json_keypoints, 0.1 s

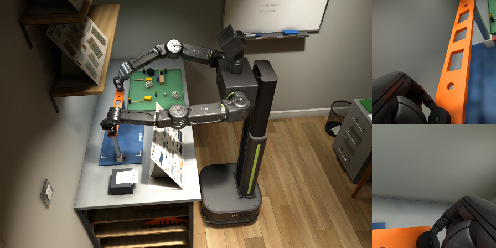R 715 -201 255, 0 1 -100, 71 -70 0, 15, tips 11 19 104, 13 58 105, 6 36 55, -8 33 50, -18 33 45. L 726 159 255, 0 0 -100, -65 76 0, 16, tips 14 -20 104, 12 -59 105, 6 -37 55, -8 -34 49, -18 -34 45. Base. Camera 412 1325 1386, -5 -72 -69, -100 8 -2
{"right": {"points": [714.4, -201.4, 375.3, 702.4, -188.3, 255.3, 727.3, -213.0, 255.3], "thumb": [11.0, 19.5, 104.4], "index": [12.6, 58.0, 105.3], "middle": [5.6, 36.2, 54.9], "ring": [-7.7, 33.4, 50.0], "little": [-17.6, 32.7, 45.2]}, "left": {"points": [725.6, 159.6, 374.6, 714.0, 172.4, 254.5, 737.2, 145.5, 254.7], "thumb": [13.8, -19.6, 104.2], "index": [12.3, -58.5, 105.2], "middle": [5.7, -36.9, 55.4], "ring": [-7.8, -33.9, 49.4], "little": [-18.0, -33.7, 44.9]}, "base": [0.0, 0.0, 0.000]}

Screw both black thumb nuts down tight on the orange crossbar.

{"right": {"points": [713.4, -200.5, 375.5, 699.2, -188.9, 255.5, 728.2, -212.6, 255.6], "thumb": [11.0, 17.5, 104.4], "index": [12.6, 60.0, 105.3], "middle": [5.7, 36.2, 55.3], "ring": [-7.9, 33.7, 49.5], "little": [-17.1, 32.8, 44.9]}, "left": {"points": [725.5, 158.6, 374.9, 711.6, 172.2, 255.0, 739.1, 146.0, 254.9], "thumb": [12.8, -17.6, 104.2], "index": [12.3, -59.9, 105.2], "middle": [5.7, -37.0, 55.8], "ring": [-7.8, -33.9, 49.8], "little": [-17.9, -33.7, 45.3]}, "base": [-0.1, -0.1, 0.000]}
